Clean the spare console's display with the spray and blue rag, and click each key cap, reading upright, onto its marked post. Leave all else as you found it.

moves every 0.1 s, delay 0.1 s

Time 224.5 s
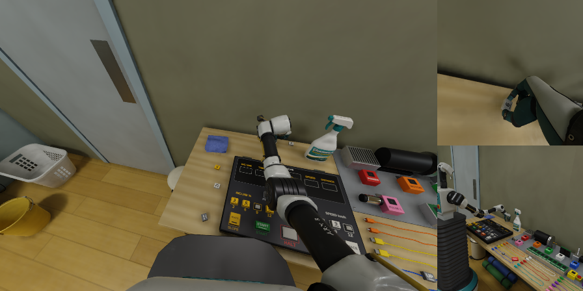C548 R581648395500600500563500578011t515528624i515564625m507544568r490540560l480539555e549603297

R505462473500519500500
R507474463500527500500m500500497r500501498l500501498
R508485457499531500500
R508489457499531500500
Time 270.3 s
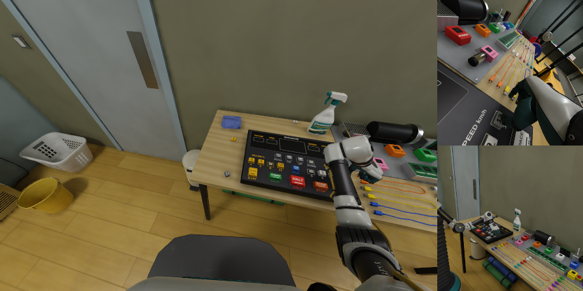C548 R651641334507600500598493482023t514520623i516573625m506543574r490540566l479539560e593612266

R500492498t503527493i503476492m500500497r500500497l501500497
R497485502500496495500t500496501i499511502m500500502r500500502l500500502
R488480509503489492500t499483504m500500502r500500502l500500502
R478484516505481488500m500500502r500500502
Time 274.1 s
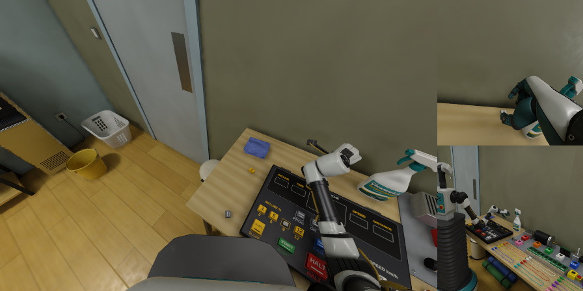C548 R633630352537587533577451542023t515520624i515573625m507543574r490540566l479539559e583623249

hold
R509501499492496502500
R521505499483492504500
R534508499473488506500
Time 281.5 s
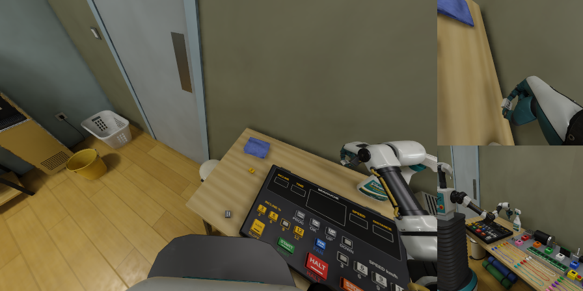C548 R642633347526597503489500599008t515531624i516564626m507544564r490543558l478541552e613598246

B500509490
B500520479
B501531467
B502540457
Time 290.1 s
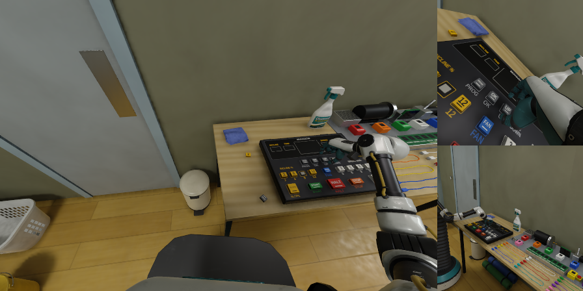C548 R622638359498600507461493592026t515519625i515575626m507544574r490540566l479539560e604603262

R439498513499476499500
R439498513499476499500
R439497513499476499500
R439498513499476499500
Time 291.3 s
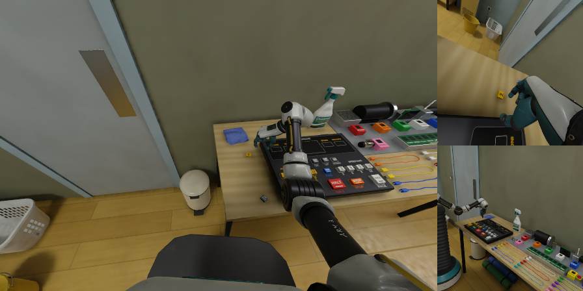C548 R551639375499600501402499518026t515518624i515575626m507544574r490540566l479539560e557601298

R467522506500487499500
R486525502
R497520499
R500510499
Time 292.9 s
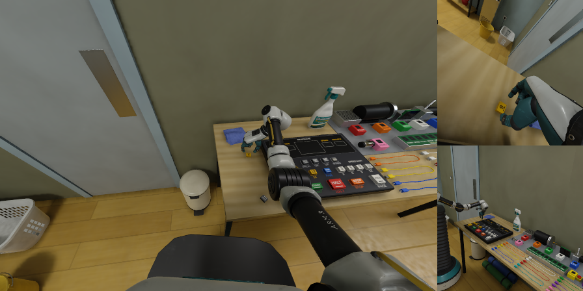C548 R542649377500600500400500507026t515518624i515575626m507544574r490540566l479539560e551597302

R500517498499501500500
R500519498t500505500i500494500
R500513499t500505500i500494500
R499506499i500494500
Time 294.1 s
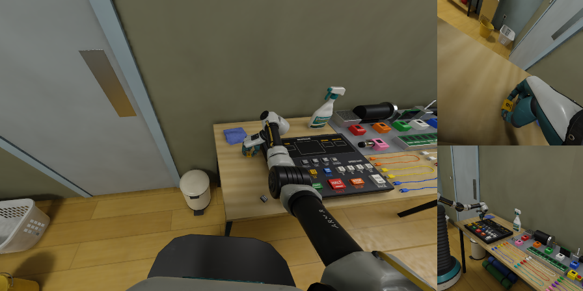C548 R543656377500600499400500508011t515527624i516563625m507544572r490540563l479539557e551596302

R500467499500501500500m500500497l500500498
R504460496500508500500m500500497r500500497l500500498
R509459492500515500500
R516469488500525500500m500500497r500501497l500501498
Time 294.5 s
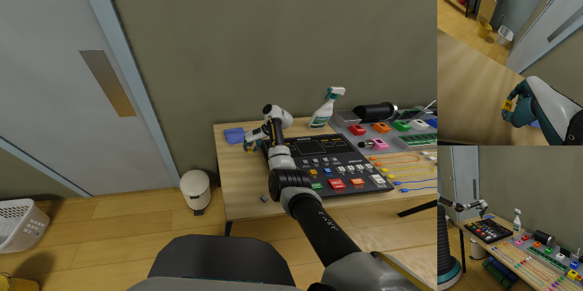C548 R543646376500600500401500511011t515528624i516564625m507544568r491540560l479539554e552599300

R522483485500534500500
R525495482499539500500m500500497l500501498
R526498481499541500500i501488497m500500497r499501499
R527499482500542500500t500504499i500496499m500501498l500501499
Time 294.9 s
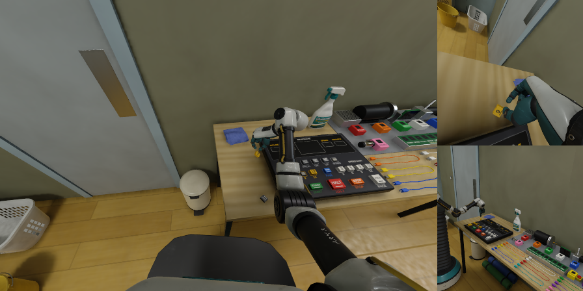C548 R553638370500600499418500557000t516537622i517554623m507544564r491541557l479541552e558615284

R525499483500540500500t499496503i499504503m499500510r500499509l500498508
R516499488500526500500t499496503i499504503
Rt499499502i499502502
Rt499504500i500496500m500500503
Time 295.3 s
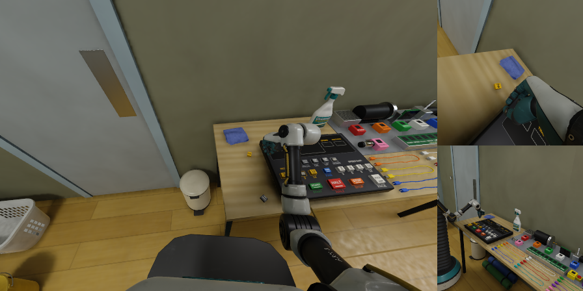C548 R561638365499600500450500587001t515534624i516557625m506544573r490540565l478539559e559621275

Rt500506500i501495500
R499498499500500500500t500505500i501495500 B499499503
Rt500504500 B493496514
R500498498t500503499i500496499 B485491530
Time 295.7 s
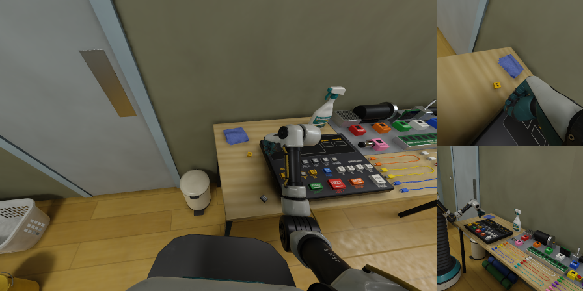C548 R561638365499600500450500587000t515539624i517553626m506543574r490540566l478539560e559621275

Rt501508497i501491497m500500498r500500499l501500499 B477487546
Rt501505498i501494498m500500497r500500497l501500497 B470483558
Rm500500497 B467480564
Rm500500497r500500497 B467480565
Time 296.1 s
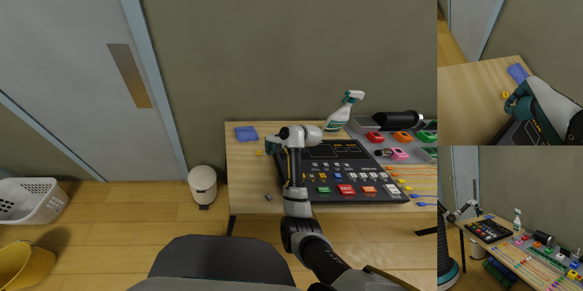C548 R562638364499600500451500587000t515540624i517551625m506543572r490540564l479539558e560621273

Rm500500497r500501498l500501498 B470482560
B475485551
Rr499501499 B483489536
Ri501496499m500500499 B491494519
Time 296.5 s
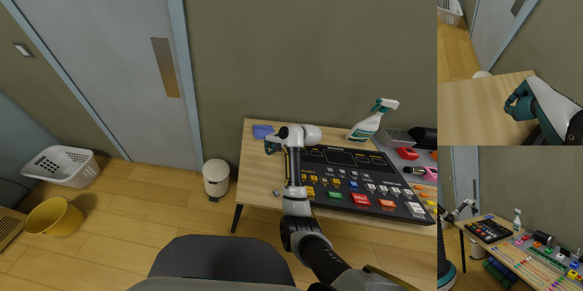C548 R561637365499600500451500587000t515540624i517551626m506544569r490541561l479540555e559621276

Rt501504499r500500499
Rt500504499
hold
hold
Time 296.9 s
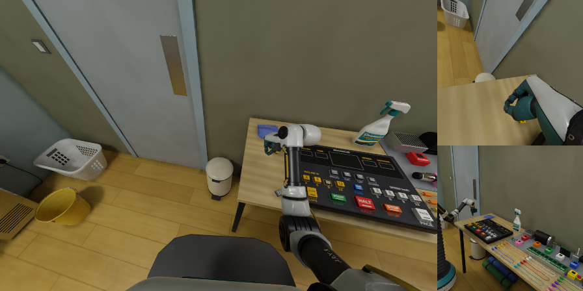C548 R561638365499600500451500587000t515540624i517551626m506544568r490541561l479540555e559621275

hold
hold
Rt500504498
hold
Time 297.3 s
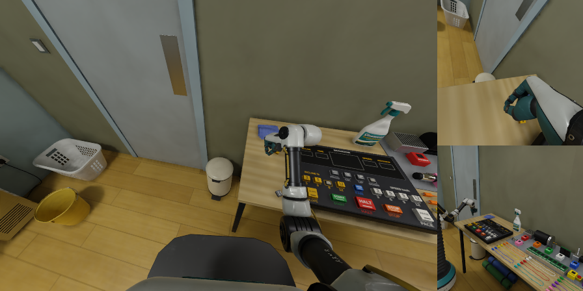C548 R561638365499600500451500587000t515540624i517551626m506544568r490541561l479540555e559621275

Ri500497499
hold
hold
R503500502500506500500t500500499i500501500m500500501r500500501
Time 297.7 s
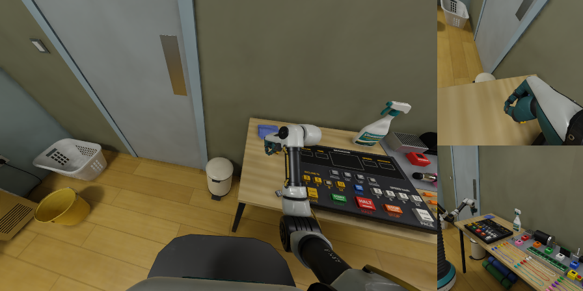C548 R561638365499600500451500587000t515539624i517550625m506544568r490541561l479540555e559621275

R509503507500514500500t500489501i499513502m500500503r500500502l500500502
R515508513500524500500t500479500i498525502m500500505r500499505
R521510518500532499500t500478500i498528501m500500505
R524512521500537499500t500486500i498521499r500500502l500500502
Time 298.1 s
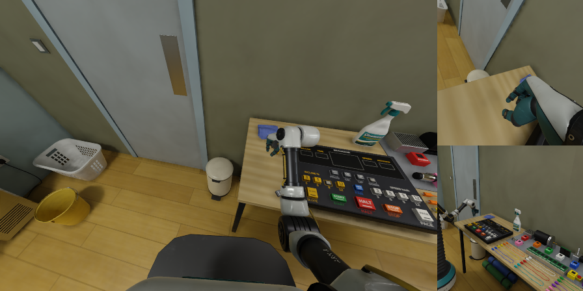C548 R566640369499600499472500596015t515525624i516566628m506543572r490540564l478540557e558621275

R525511521500539499500i499508498r500500501
R525512521501539499500
R525512521501539499500i500498499l500500501
R522510519501534499500
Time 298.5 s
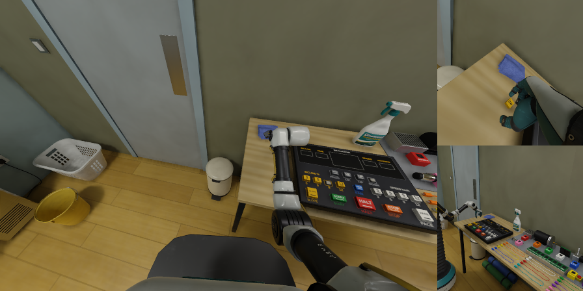C548 R576646377499600500524501597031t514515624i515579626m506543574r490540566l478540559e554619279

R517507515500527498500t500501500
R511504509500518498500i500499500l501499501
R505502505500510499500
R502500501
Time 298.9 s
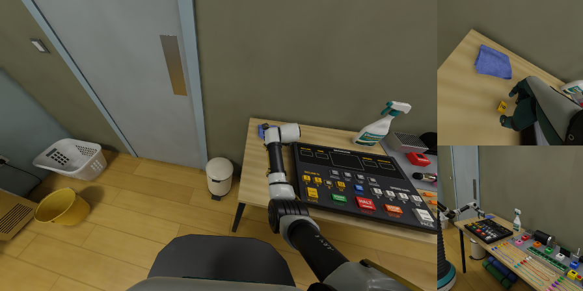C548 R583649383500600500555500583030t514516624i515578626m506543574r490540566l479539560e551614286

R500498500500502500500
R500498499
hold
hold
R499498499
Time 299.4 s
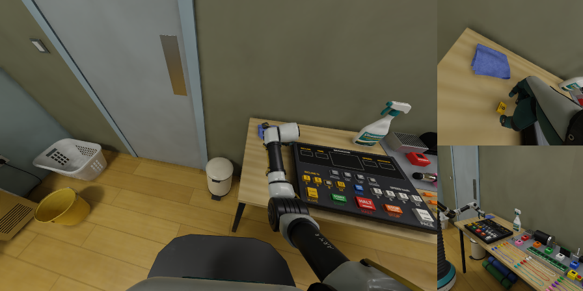C548 R583649383500600500557500582030t514516624i515577626m506543574r490540566l479539560e551614286

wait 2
R499503499t500505500i500494500
R499507499
R499511499501500499500t500505500i500494500
R499510499t500504500i500494500
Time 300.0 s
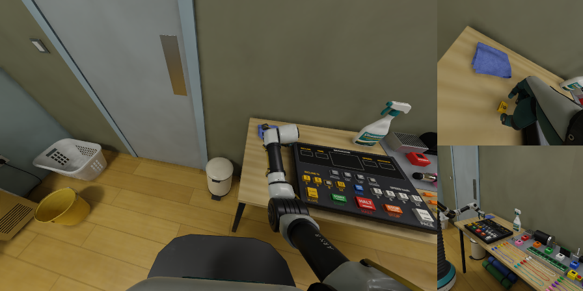C548 R583652383500600500557500582023t515520624i515572626m506543574r490540566l479539560e551614286

R499511499t500504500i500494500
R499510499t500504500i500494500
R499506499t500505500i500493500
Rt500505500i500493500
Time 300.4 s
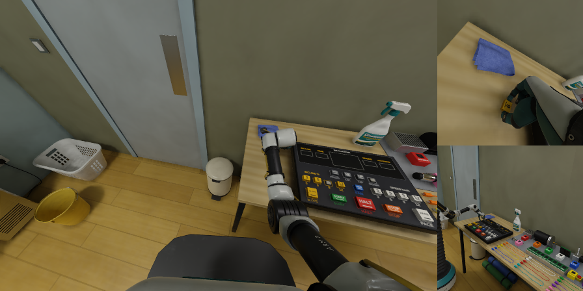C548 R583656383501600500557499582015t515524625i515566626m506543574r490540566l479539560e551615285

Rt500502500
Rt501505499i501494498l500500499
Rt501509498i502491497m500500497r500500498l500500498
Rt501513497i502488496r500500497l501500497
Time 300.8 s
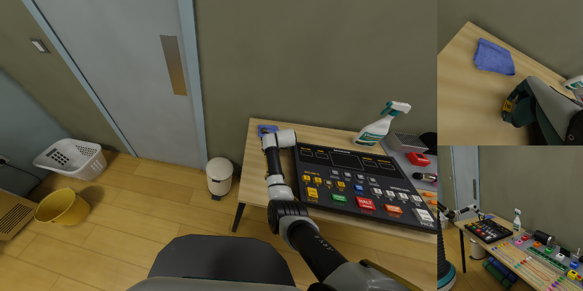C548 R583657383501600500557499582012t515525625i515562626m506544574r490540565l479539559e551615285

Rm500500497
Rt501514496i502487496m500500497r500500497l501500497
Rm500500497r500500497
Rt501513497m500500497l500500497
R499495499m500500497r499500497
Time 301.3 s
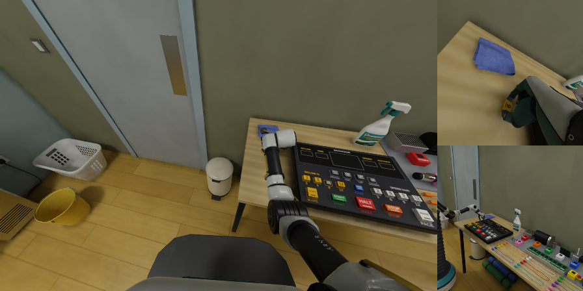C548 R583657383501600500557499582012t515526624i516562626m506544569r491540561l480539555e551615285

R499490499
R499478499m500500497r500501497l500501498
R500466498500498500500
R505456491500491500500m500500497
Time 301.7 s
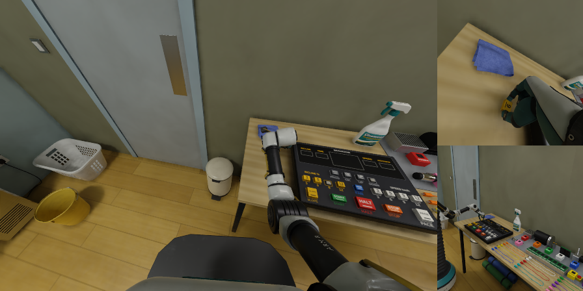C548 R583653383501600500557499582012t515526624i516562626m506544566r490540559l479539553e551615285

R512455482500482500500
R520469471500472500500t502513497m500501498r499501499l500501499
R525486465499465500500
R527497461499461500500
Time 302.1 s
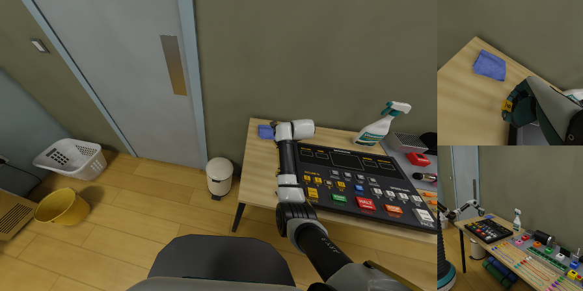C548 R589638375501600501532499595012t515526624i516562626m506544563r490541557l479541551e566618278

R526498462500461500500r500502499l500501499
R526498461500460500500
R526498461499460501500
R526498461499460501500
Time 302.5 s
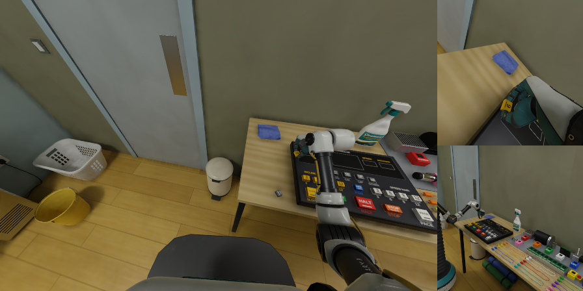C548 R599638361502600500478500598012t515526624i516562626m506545563r490543556l478542550e592613262

R526499462500461501500
R527499462500461501500
R527498462500461501500
R527498462500461501500
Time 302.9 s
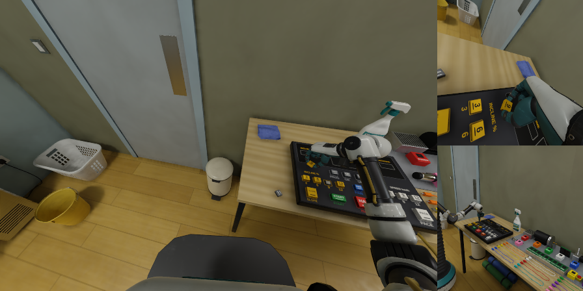C548 R608638348501600500436501577012t515526624i516562626m506545563r490543556l478542550e606604255

R526498463500462501500
R522498469500468501500
R516499477499476500500
R509500485499485500500
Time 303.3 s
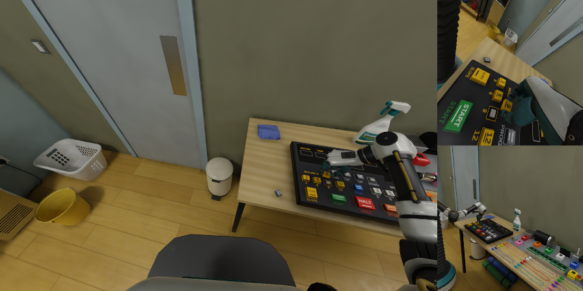C548 R619638333500600501405500532012t515526624i516562626m506545563r490543556l478542550e613595255

R504500492499492500500
R501499496
hold
hold
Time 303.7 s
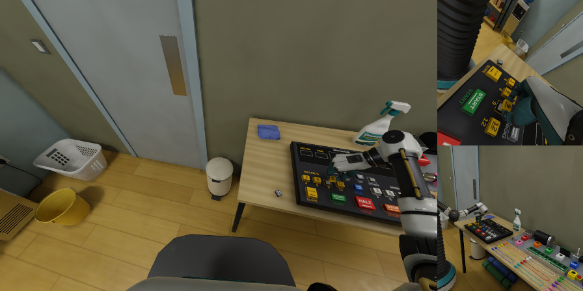C548 R621638330500600500402500522012t515526624i516562626m506545563r490543556l478542550e612594256

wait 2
R498506498500501500500
R497512497501502501500
R497513497
R499509498
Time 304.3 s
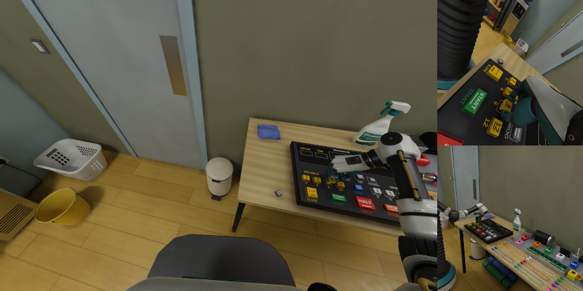C548 R621641329500600500403499523012t515526624i516562626m506545563r490543556l478542550e612595255

R499505500
R499503500
hold
hold
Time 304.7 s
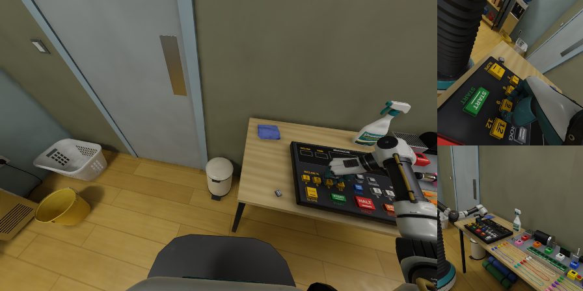C548 R621644329499600501403499524012t515526624i516562626m506545563r490543556l478542550e611597255

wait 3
Rt501507499i501493499
R499498499t499500500i500499500
Rt500498500i500502500
R499496499t500496500i500504500
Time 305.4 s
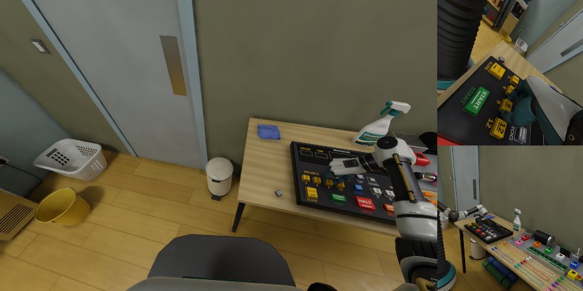C548 R621644329499600501403499524013t515526625i516563626m506545562r490543556l478542550e612596255

R499490499t501490500i500512499m500500502r500499502l500499501
R498485500t500492500i499512499m500499507r500497503l501498505
R494485501500500501500t500497500i499507499m500498508r500498506l500499504
R490488503501500503500m500499507r500499504l501498504
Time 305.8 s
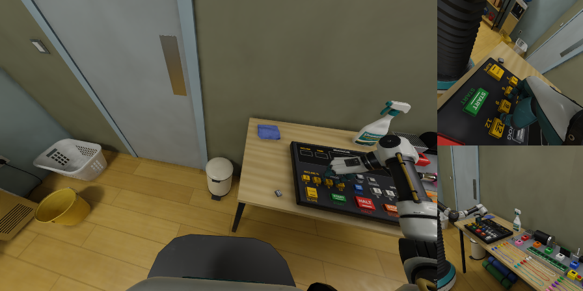C548 R621641329499600501403499524026t515518625i516574626m506544565r490541558l478540552e612595255

R484492505501500505500i500499500m500500505l500499504
R481496507501500506500r500500502l501499504
R485504505r500500502l500501503
R493512502m500500501r500500502l500500502
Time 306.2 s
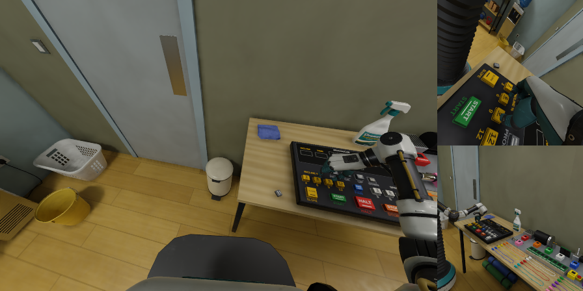C548 R614638332493600502403492524026t515518625i515575625m506543573r490540563l479539558e611596256

R498516499r500500502
R499516499r500500502
R498516499500500501500t499500500r500500502
R498516499
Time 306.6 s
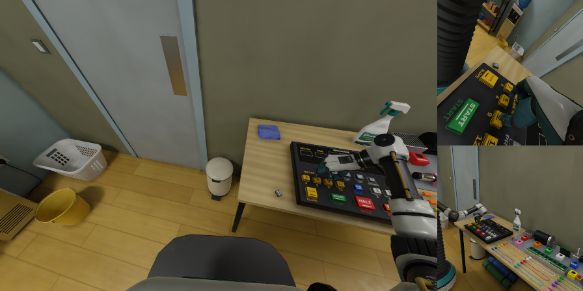C548 R615641333494600503403493524025t516519624i515575625m506543574r490540565l478539560e611598258

hold
hold
hold
R497511499
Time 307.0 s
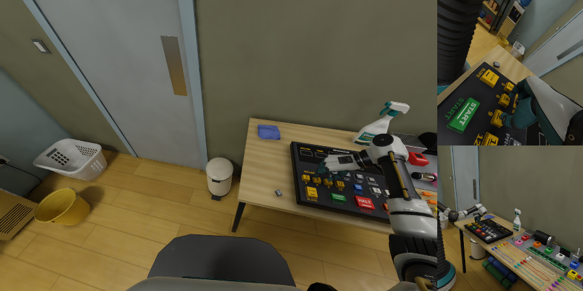C548 R615641333495600502403495524024t515520623i515575625m506543574r490540566l478539560e611598258

R497506499t499497502
R497497500
R496489499500502503500
R488487497500508502500t500498501
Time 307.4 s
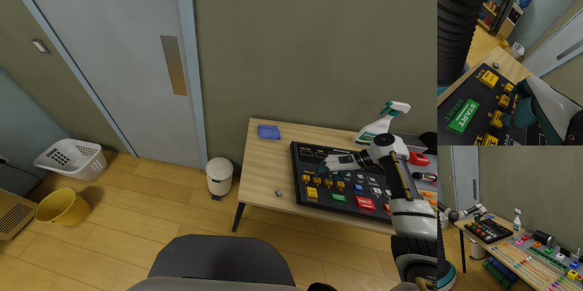C548 R614640332493600502403493525026t514518625i515575625m506543574r490540566l478539560e611597256

R476490494500516500500t501500500
R462495491499524499500t501501499
R453497489499529498500
R449498488498531498500
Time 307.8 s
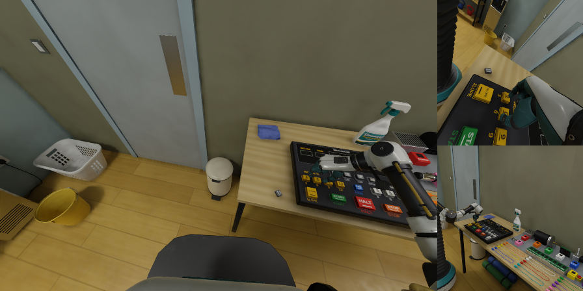C548 R601638329496600502415495552026t515518624i515575625m506543574r490540566l478539560e618591240

R449498489499530499500
R452498491499528500500
R456499492499526500500
R461500494499524499500
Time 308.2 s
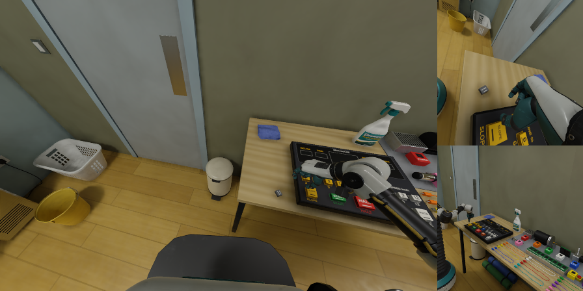C548 R583638325498600501440498580026t515518624i515575625m506543574r490540566l478539560e617592229

R466504495499521498500
R472508496499518498500
R474512496499517499500
R480516496499513499500
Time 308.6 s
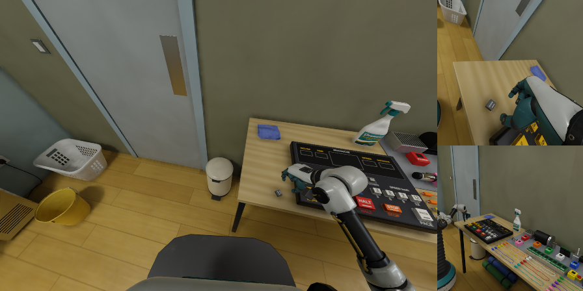C548 R572641323499600501464499593026t515518624i515575625m506543574r490540566l478539560e592619227

R488523498499507499500
R496522499
R499515500
R500506500
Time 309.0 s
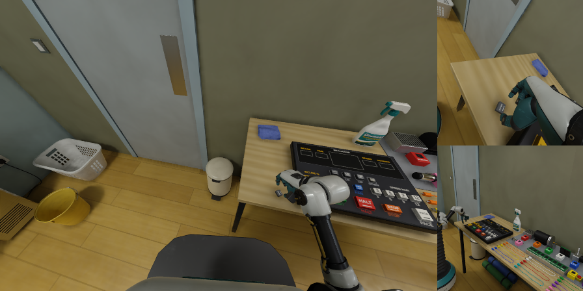C548 R569648322500600500470500595026t515518624i515575625m506543574r490540566l478539560e579626226

hold
R499499501
hold
hold
